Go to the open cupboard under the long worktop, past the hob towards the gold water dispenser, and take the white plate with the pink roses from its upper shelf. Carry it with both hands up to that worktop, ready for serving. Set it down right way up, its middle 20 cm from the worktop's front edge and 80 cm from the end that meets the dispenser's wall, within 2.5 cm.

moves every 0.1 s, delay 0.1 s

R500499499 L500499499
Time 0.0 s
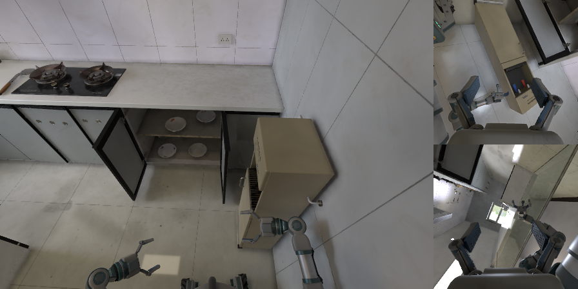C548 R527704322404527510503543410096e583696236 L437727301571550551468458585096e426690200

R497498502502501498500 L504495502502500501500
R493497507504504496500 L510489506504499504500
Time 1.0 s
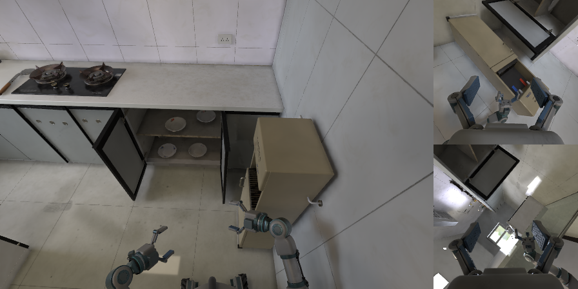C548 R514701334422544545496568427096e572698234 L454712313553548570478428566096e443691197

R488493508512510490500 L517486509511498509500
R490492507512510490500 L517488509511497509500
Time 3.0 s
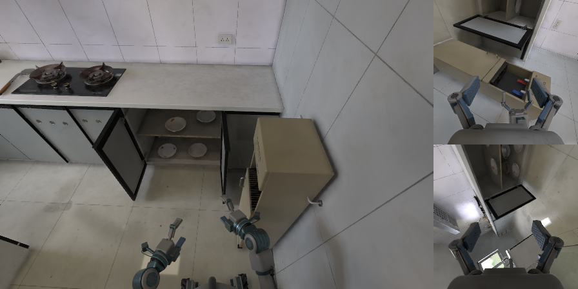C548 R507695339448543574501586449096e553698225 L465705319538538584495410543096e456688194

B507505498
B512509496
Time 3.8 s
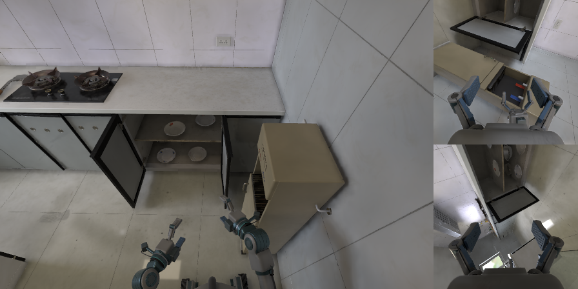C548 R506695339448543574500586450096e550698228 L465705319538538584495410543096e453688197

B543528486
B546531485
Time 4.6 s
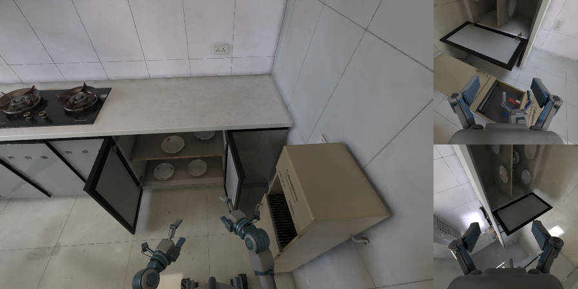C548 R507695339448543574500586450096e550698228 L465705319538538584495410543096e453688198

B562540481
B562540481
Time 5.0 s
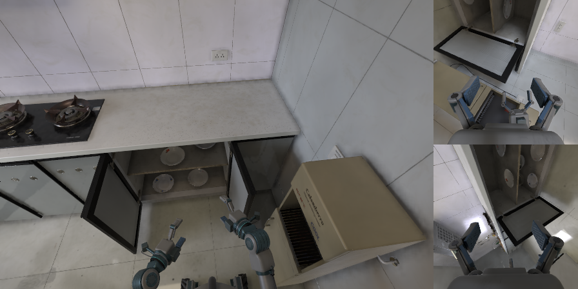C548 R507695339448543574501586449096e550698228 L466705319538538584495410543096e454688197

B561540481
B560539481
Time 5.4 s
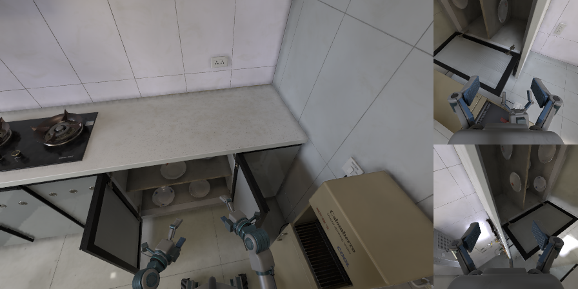C548 R507695339448543574501586449096e551698228 L466705319538538584495410543096e454688197

B553536483
L501498499 B550534484
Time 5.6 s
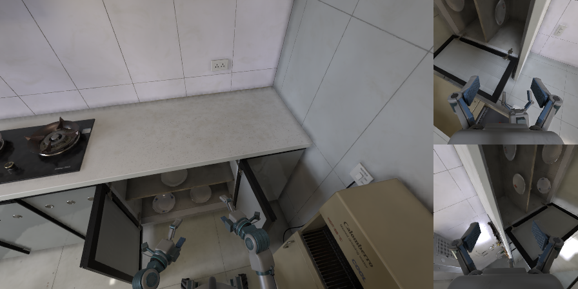C548 R507695339448543574501586449096e551698228 L466705319538538584495410543096e455688197

B548531485
B545529486
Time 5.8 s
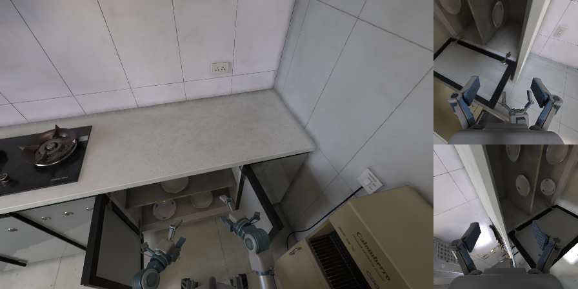C548 R507695339448543574501586449096e552698227 L466705319538538584495410543096e455688197

B541527487
B536525489
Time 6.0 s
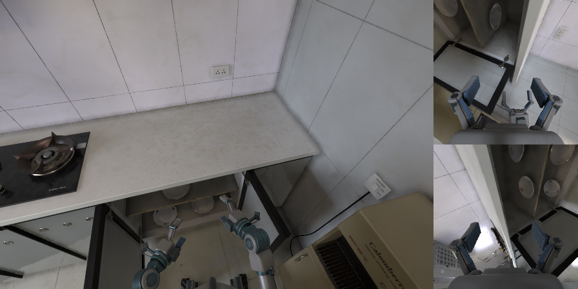C548 R508695339448544574501586449096e552698227 L466705318538538584495410543096e456688196

B532522490
B528519491
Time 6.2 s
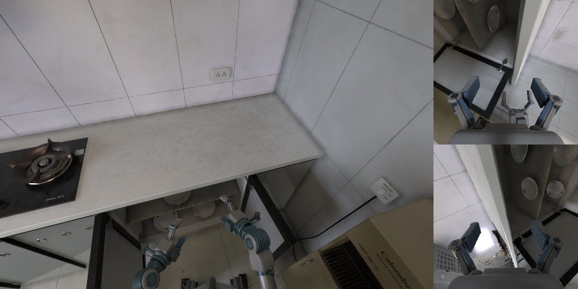C548 R508695339448543573501586449096e552698226 L466705318538538584495410543096e456688195

B524515492
B519512494
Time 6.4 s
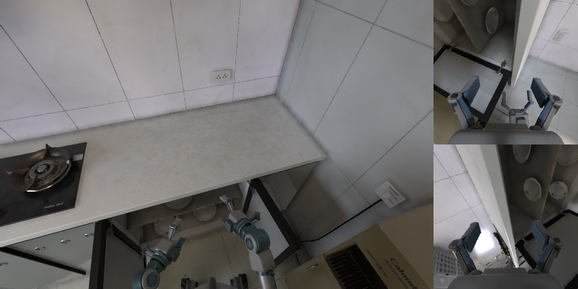C548 R508695339448543574501586449096e553698226 L466705319538538584495410543096e457688195

B514509496
B509506497
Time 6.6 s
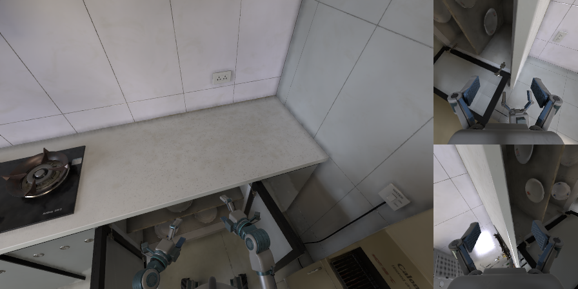C548 R508695339448544573501586449096e554698225 L466705318538538584495410543096e457688194

hold
hold
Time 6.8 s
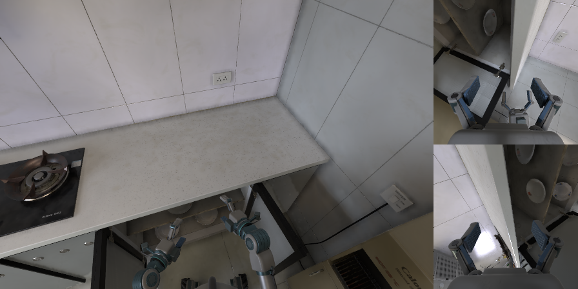C548 R508695339448543574501586449096e554698225 L466705318538538584495410543096e458688194

hold
hold
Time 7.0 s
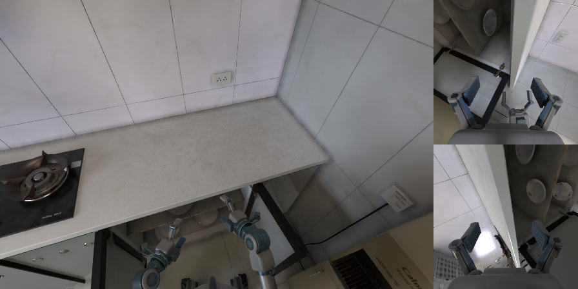C548 R508695339448543574501586450096e554698225 L466705319538538584495410543096e457688194

hold
hold
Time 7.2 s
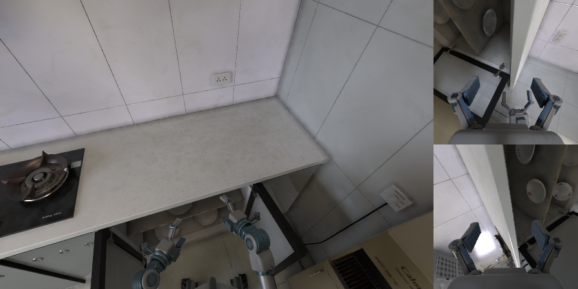C548 R507695339448543574500586450096e553698226 L466705319538538584495410543096e456688194

hold
hold
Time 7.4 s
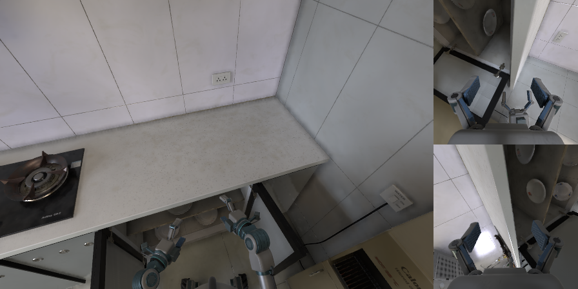C548 R507695339448543574501586449096e553698226 L465705319538538584495410543096e456688194

hold
R500500499 L500500499
R500504499e497504499 L500504499e497505499
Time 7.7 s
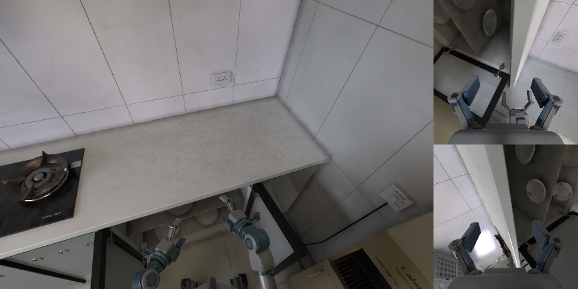C548 R507695339448543574500586450096e553698225 L465705319538538584495410543096e456688194

R500508499e495509499 L500508499e495510499
R500512499e495513499 L500512499e495514500
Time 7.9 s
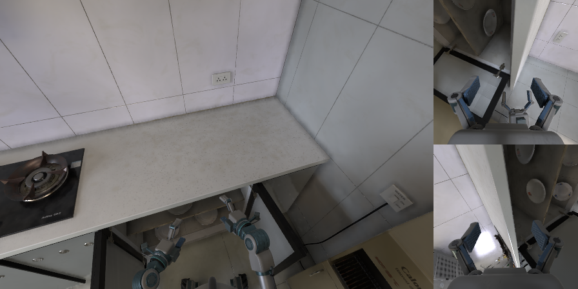C548 R507696339448543574500586449096e552698225 L465705318538538584495410543096e455688194

R500515499e496516499 L500515500e496516500
R500519499e496519499 L501518499500500500500e496519500
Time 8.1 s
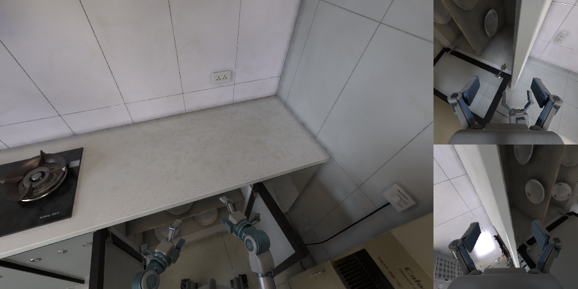C548 R507696337448543573501586449096e551698223 L465705317538538584495410543096e454689192

R500522499e496520499 L501521499e495520499
R500525499500500500500e497520498 L500525499e494520499
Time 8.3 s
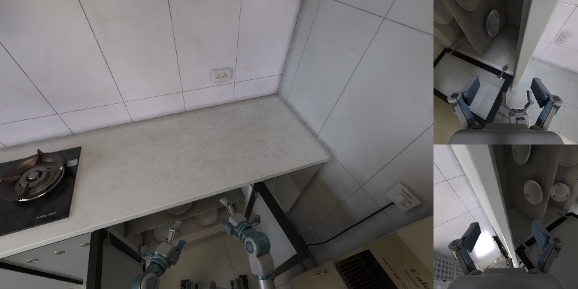C548 R507696335448543573501586449096e550698221 L466706315538538584495410543096e453688190

R500525499e498520498 L500526499e494519499
R500521499e498520499 L500522499500500500500e496519499
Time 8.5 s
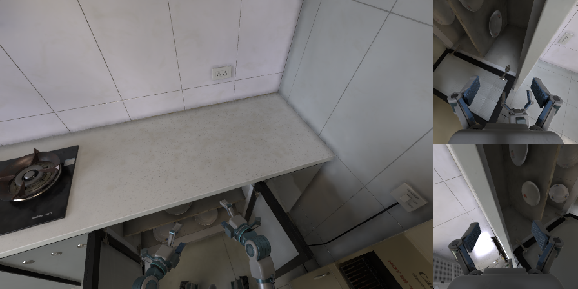C548 R507697333448544573501586449096e550698218 L466707313538538584495410543096e452688188

R501518499500500500500e497520500 L500519499e497519500
R501519499e497520500 L500519499e497519500
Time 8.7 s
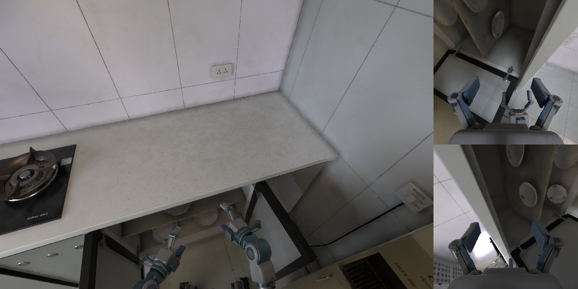C548 R508697330448544573501586449096e550698215 L466707310538538584495410543096e452688185

R500521499e498520500 L500520499e497519500
R500521499e498520500 L501520499e497519500
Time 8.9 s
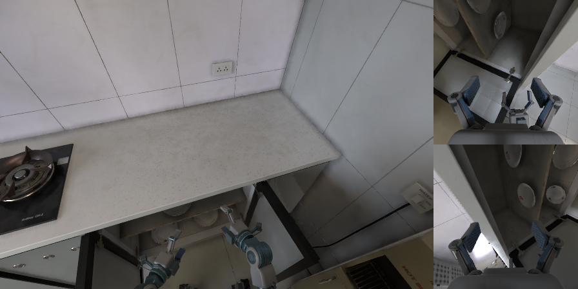C548 R508697327448544573501586449096e550697212 L466707307538538584495410543096e451687182

R500521499e498520500 L501520499500500500500e497519500
R501521499e498520500 L500521499e497519500
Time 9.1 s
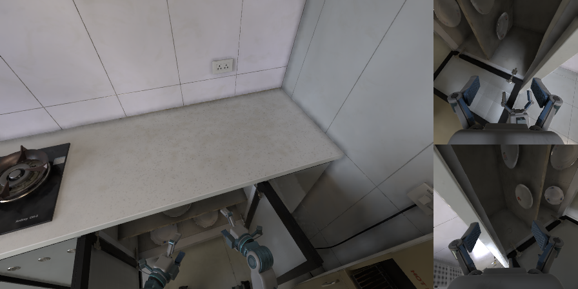C548 R508697324448544573501586449096e549697208 L466707304538538584495410543096e451686179

R500521499e499520500 L500522499e496519500
R500520499499500500500e498520500 L501521499e497518500
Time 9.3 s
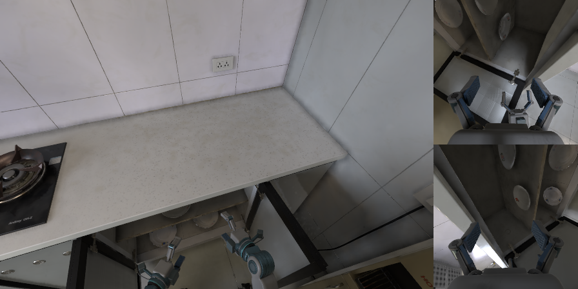C548 R508697320448544573501586449096e549696204 L466707300538538584495410543096e450685175

R500521499e498519500 L501520499500500500500e497518500
R500520500e498519499 L500519499e497517500
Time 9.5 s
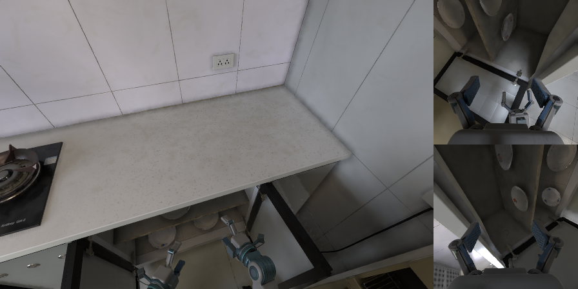C548 R508697316448545573501585448096e549695200 L467707296538538584495410543096e450684171

R500518500e498518499 L500519499e497517500
R500517499e499518499 L500518499e497517501
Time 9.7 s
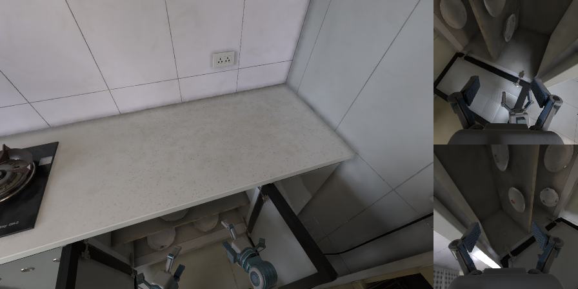C548 R509697312448545573501585448096e549695196 L467707292538539584495410544096e450683167

R500519499e499518498 L500519499e496517501
R501520499e499518499 L500519499500500500500e496517501
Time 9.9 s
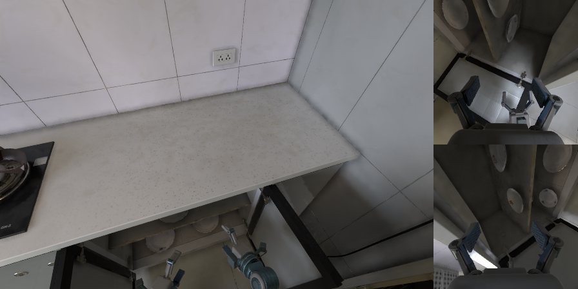C548 R509696308448545573501585448096e549694192 L467706287538539584495410544096e449681162

R500520499e499518499 L500519499e496517501
R500520499e499518499 L500520499e496517501
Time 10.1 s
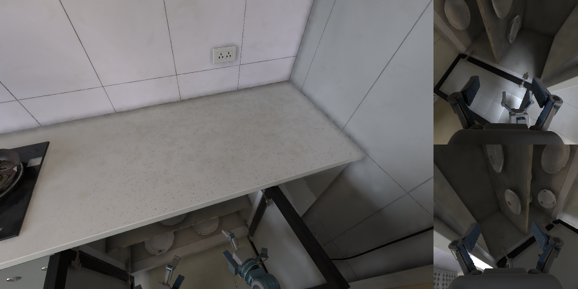C548 R509696303448545573501585448096e549692187 L468705283538539584495410544096e449680157

R500519500e499518499 L501520500500500500500e496517501
R500518500e499518500 L501519500e496516501
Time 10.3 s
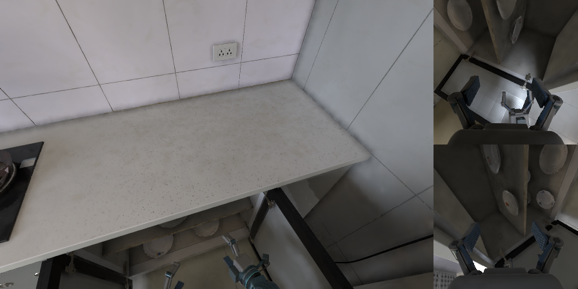C548 R510695298448545573501585448096e549691181 L468705278538539584495410544096e448678153

R500518499e499517499 L500518499e496515501
R500518499e498517499 L500517499e496515501
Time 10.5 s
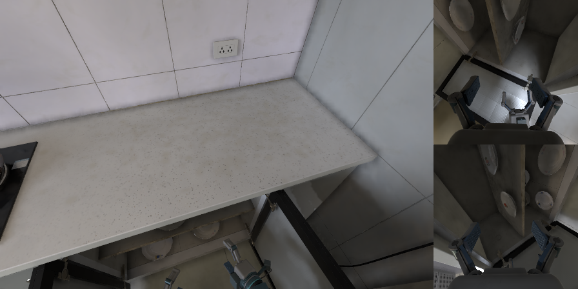C548 R510694293448545573501585448096e549689176 L468704273538539584495410544096e448676148

R500517499e498517499 L500517499e496515501
R500518499e499517499 L500519500e495515501
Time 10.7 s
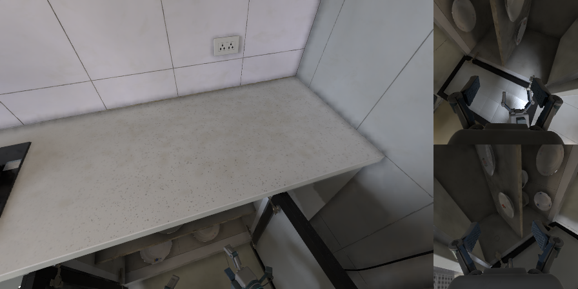C548 R510693288448545573501585448096e549687171 L469702267538539584495410544096e447673142

R500518500e499517499 L501519500e494515502
R501517500e499516500 L501518500e494515502
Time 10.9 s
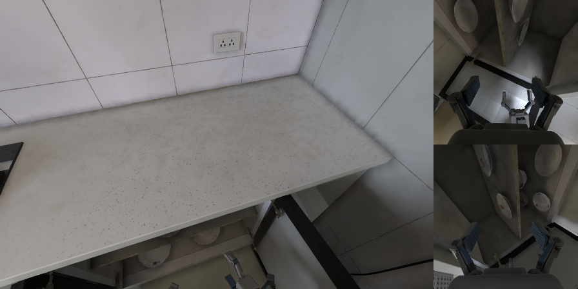C548 R510691282448545573501585448096e549685165 L469701262538539584495410544096e446671137

R501516500501500500500e499516499 L500516500e494514501
R500514500e498516500 L500514500501500500500e495514501
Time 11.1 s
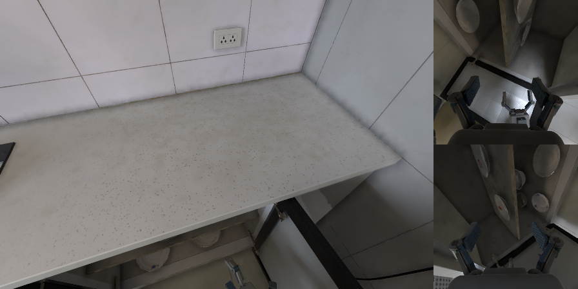C548 R511690277448545573501586448096e549683160 L469700257538539584495410544096e445668132

R500511500e496516501 L500511500e498513501
R500506500501500501500e497511501 L500506500e498510501
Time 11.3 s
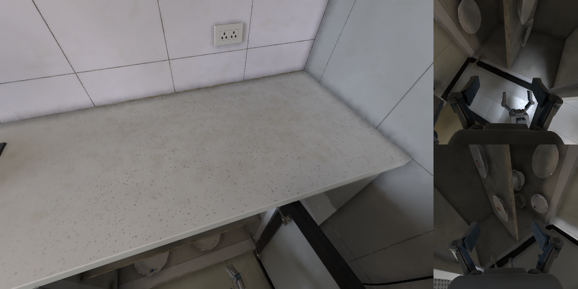C548 R511687272448545573501586448096e549680154 L470697251538539584495410544096e445665127

R500502500e498505501 L500502500501500500500
R500499500501500500500 L501499500
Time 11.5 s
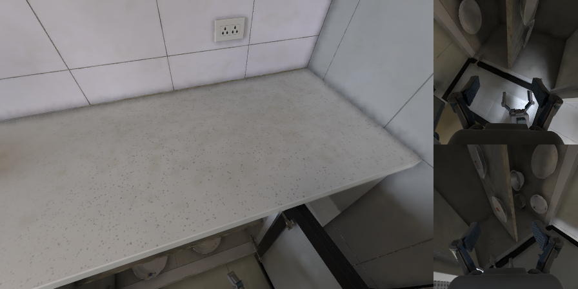C549 R511684268448544573500586449096e548678150 L470694248538538584495410543096e444662123

hold
hold
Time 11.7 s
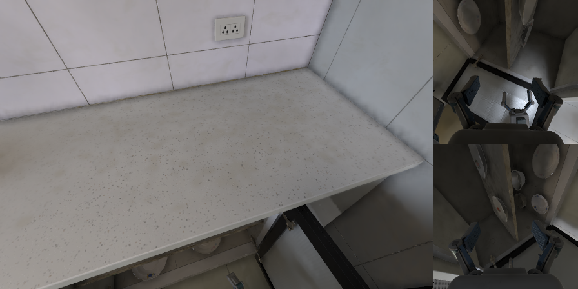C548 R511684269448543574501586450096e548678151 L470694248538538584495410542096e444662124

hold
hold
